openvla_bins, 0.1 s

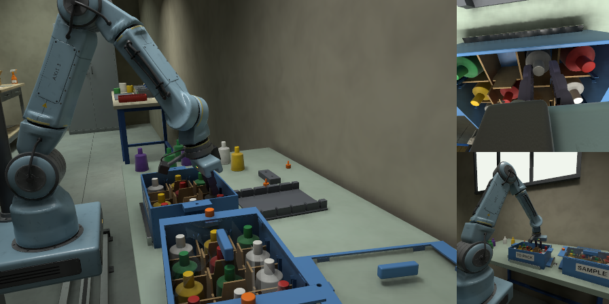R -44 85 944, 26 91 33, 40 21 -89, 23. Base. Camera 401, -4 -97 -25

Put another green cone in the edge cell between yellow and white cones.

128 124 127 128 128 128 107 128 128 128
